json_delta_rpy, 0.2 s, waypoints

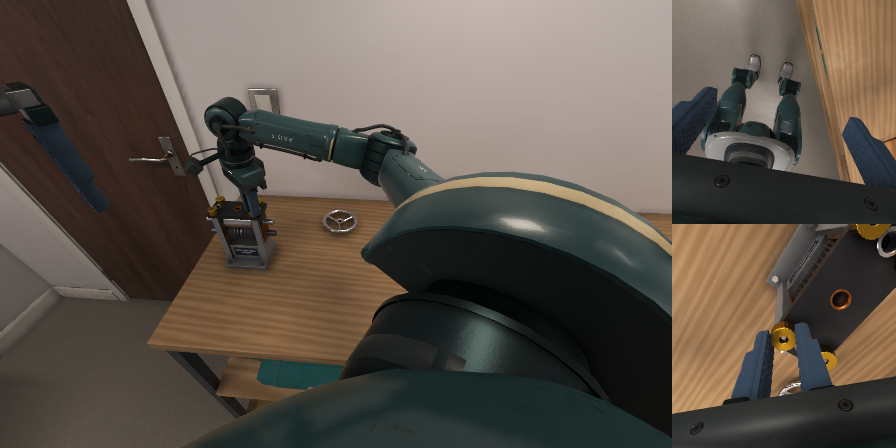R 520 -342 197, 0 0 -100, 98 -21 0, 20. L 350 -31 445, 0 0 -100, 0 -100 0, 110. Base. Head -54 41. Camera 78 -68 570, 44 -61 -66, -81 -58 0

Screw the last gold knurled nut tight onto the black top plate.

{"right": {"position": {"x": 0.9, "y": -0.8, "z": -0.4}, "rotation": {"roll": 0.0, "pitch": 0.0, "yaw": -27.0}, "grip": 0.09}, "left": {"position": {"x": 0.4, "y": -0.4, "z": -0.4}}, "base": {"forward": 0.1, "left": 0.0, "turn_left": 0.0}, "head": {"pan": 0.7, "tilt": -0.5}}
